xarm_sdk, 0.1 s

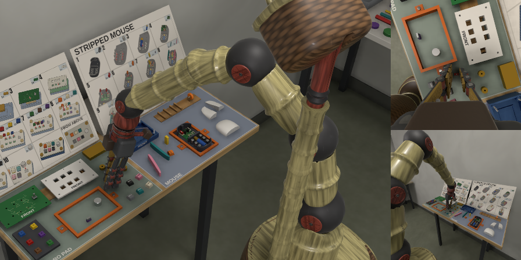R 539 330 25, 3 25 -97, 100 -10 0, 20. Base. Camera -556 874 1327, 59 -46 -67, -57 -82 6
arm.set_servo_cartesian([538.8, 329.8, 25.4, 179.8, -14.7, 84.5])
arm.set_gripper_position(131)
base.move(0.0, 0.0, 0.0)

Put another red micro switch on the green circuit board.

arm.set_servo_cartesian([538.7, 329.7, 25.5, 179.8, -14.7, 84.3])
arm.set_gripper_position(61)
